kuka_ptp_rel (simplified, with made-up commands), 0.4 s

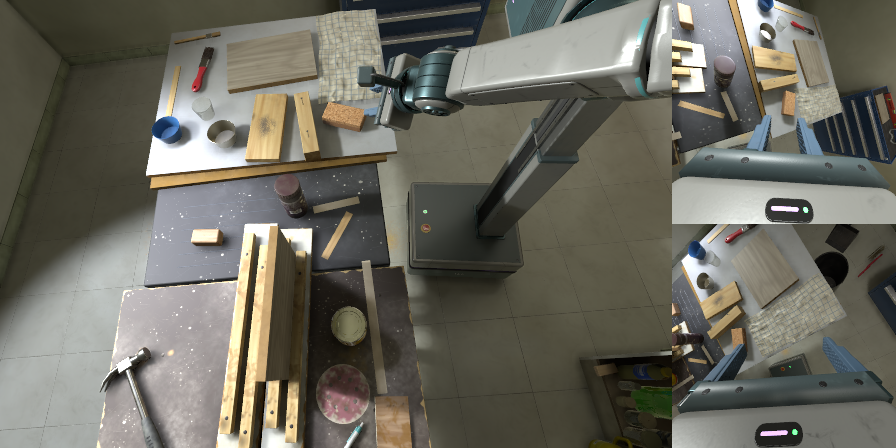R joints 8 110 135 -84 60 66, 438 -382 429, 43 9 -90, -28 -93 -23, 110. L joints -10 137 138 -20 8 -3, 455 234 433, 45 -52 -72, -22 -85 48, 36. Torso joints 935. Camera 452 714 959, 10 -39 -92, -99 -7 -8

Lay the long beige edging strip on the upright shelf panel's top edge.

R: PTP_REL {A1 0.59, A2 -0.76, A3 0.17, A4 -0.23, A5 0.88, A6 0.09}
L: PTP_REL {A1 -14.65, A2 -15.53, A3 0.24, A4 9.45, A5 -19.53, A6 -21.37}
